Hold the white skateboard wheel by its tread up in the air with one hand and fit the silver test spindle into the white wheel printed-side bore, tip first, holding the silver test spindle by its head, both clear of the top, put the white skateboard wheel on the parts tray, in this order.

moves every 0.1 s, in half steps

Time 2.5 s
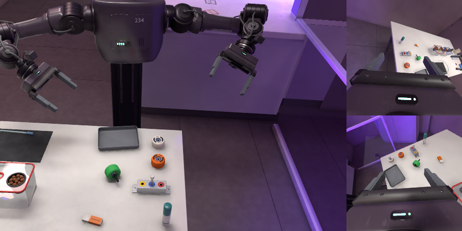C539 R426664464581554480469511405110e341651543 L557641466459555427410461521110e597638582

R500498502 L500498502
Re502504496
Re506516492
R498500502e509524488 L498500504
Re513530485
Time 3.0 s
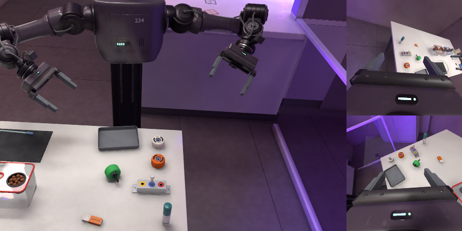C539 R426664464582554480469511406110e342655542 L557641466459555427410461521110e597638582

Re515532483
Re517532481
Re519532479
R508500500500500502460 L496504504498502500470
R522506491502502508460 L488516507496506498500
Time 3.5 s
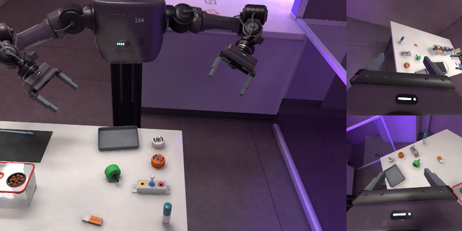C539 R427665463581555480469511406110e346663537 L557642466458554427411461522110e597637583

R533508486502504510460e483440481 L482524511494510496500
R537510482502504510500e485436479 L480528511494510496500
R535512484502504510460e495446470 L480528511494510498500
R533510482504504510460e504462462 L478528511494512498500
R537512478505506512467e523496443 L477532513494512496500
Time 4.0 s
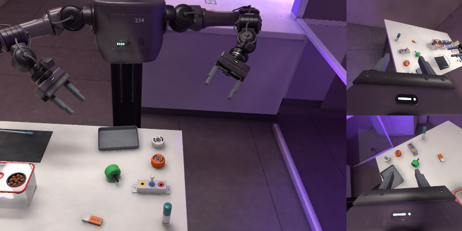C539 R436668459575564480465512407058e344649530 L552650469453552429412465532080e597632591

R549514474505506514500e550530418 L469542515492516496500
R561518469505506518500e570530401 L463552518490520494500
R570522465507506522500e574504401 L459558518488522495500
R578522462507508524500e581478400 L453566522486524495500
R582522460507508526500e588462406 L449570524486526493500
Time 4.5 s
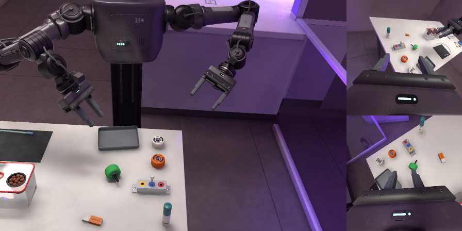C539 R454674449561577481457511410040e362651505 L541665473443548434418474552080e596627595

R582524460507508526500e594446414 L451570524486526493500
R582524458507510526500e599436425 L449570524486526493500
R582524458507510526500e609426435 L449572524486526493500
R582524458509508526500e622422448 L447572524486526493500
R580522458509508524500e636422462 L449572524486526493500
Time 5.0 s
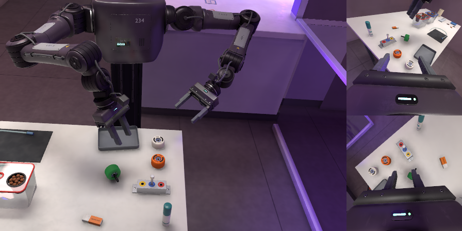C539 R479682436536592485448506415040e390633485 L526687479429544444435489575080e597635590

R578524460507510524500e643428479 L451570520488524493500
R572528463507508522500e652440497 L455566516490520494500
R563530467507506518500e653460513 L459560512492516496500
R549534474505506514500e637484524 L464554508494512496500
R539540480502504510500e632508532 L470544501496508496500
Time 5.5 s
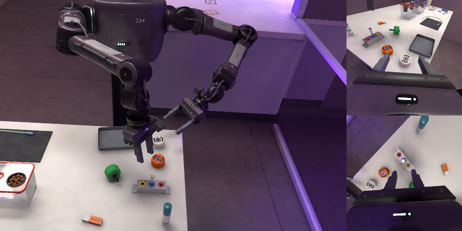C539 R496690426516598489442501419040e429619486 L515704482423542453447499585080e595650584

R531542487502504508500e618524537 L474540499498506498500
R522538493e581530530 L478534497498504498500
R510532498e541528516 L486526495
R500518502e518518507 L492512498
Re508508504
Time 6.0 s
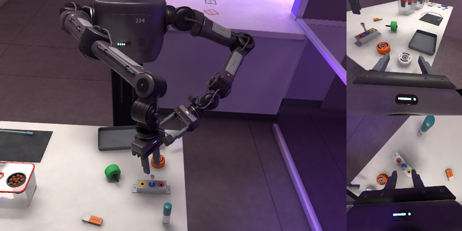C539 R501698423514599490441500420040e447624491 L511711481422542454449500586080e593658581

hold
L498498502
hold
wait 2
L496496502
hold
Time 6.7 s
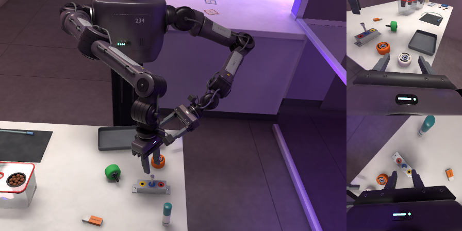C539 R501698423514598490441500420040e446624491 L511711481422542454449500586080e593658581

hold
hold
R496514504500500500486e508510502 L490514498
R498528502e510514504 L480532493500500500486
R500540502 L469544487
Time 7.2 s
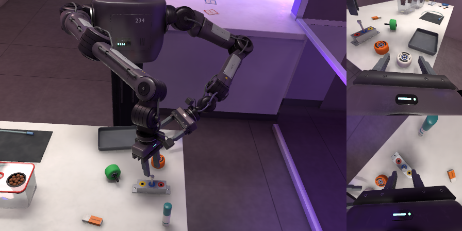C539 R501703423514599490441500420040e447625491 L508716480422542454449500586080e592661579

R502542502 L467546485
R500532502 L471534489
R498518502 L482520495
L492508498
R496500506
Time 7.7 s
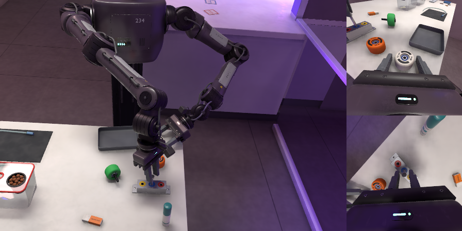C539 R502709422514599490441500419026e450630492 L503723477422542454449500586066e588668575

L498498502
R494498506500500500474 L498498502500500500460
L498498502500500500460
L498498502500500500460
L498498502500500500460
L498500502500500500460
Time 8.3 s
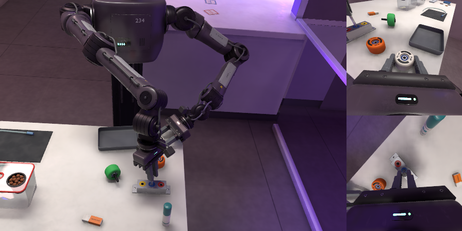C539 R502709423514599490441500419013e450630492 L503723477422542454449500586051e588668575

L498498502500500500490
L498500502500500500490
L498500500500500498490
hold
hold
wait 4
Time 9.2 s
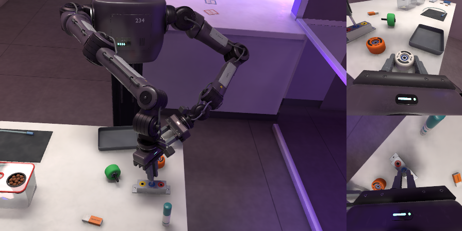C539 R502709423514599490441500419012e450630492 L503723477422542454450500586051e588668575

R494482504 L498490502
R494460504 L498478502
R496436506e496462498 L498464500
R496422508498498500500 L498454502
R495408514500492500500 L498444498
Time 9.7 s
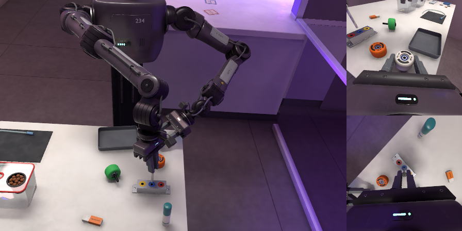C539 R503697422514599489441500419012e448622492 L503716477422543454449500586051e590666575

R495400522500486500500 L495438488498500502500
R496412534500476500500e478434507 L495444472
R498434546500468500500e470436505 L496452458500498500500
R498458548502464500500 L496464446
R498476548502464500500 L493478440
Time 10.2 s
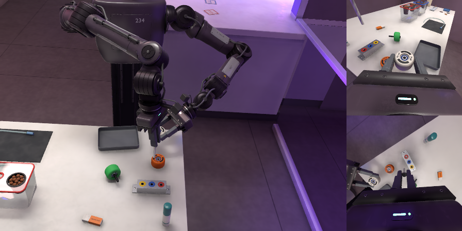C539 R503677430515598492459499409012e440605494 L503703470422542453449500586051e589665569

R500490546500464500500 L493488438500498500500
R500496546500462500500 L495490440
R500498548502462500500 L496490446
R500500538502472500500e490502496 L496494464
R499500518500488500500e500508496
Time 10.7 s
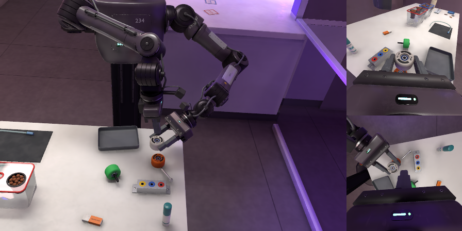C539 R504675443517599499495500400000e433600493 L502700453422542453448500585051e584669556

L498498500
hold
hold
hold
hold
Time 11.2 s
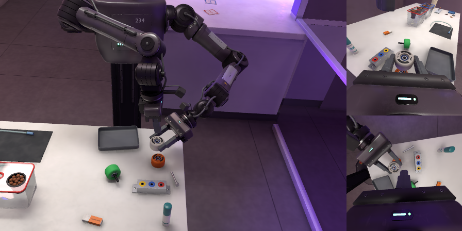C539 R504675443517599499496499400000e433600493 L502700453423542453448500585051e584669556

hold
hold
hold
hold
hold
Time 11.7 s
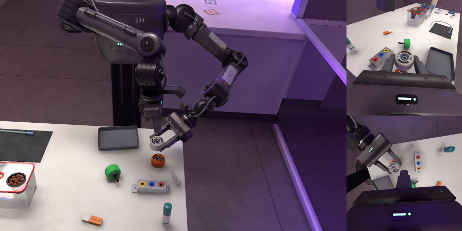C539 R504675443517599499496500400000e433600493 L502700453423542453448500585051e584669556

R491508512498504492540 L505504516
R483518525495508484540 L513510531500498500500
R476526537493512474540e380538465 L520516549500494500500
R470530547490516464540e356560469 L527522563500494500500
R466534552488520459540 L533534569500494500500
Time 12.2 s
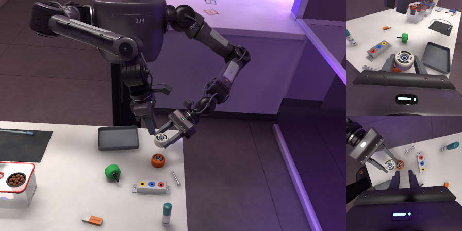C539 R500681450534594491486496401031e407607487 L507704463424543450445500584051e588666567

R465538558488522455540 L531544567500494500500
R465540560488520455535 L524556551500494500500
R465538558488520455500 L515562531
R467536556488520457500 L507552514
R468532550490518462500 L500536504
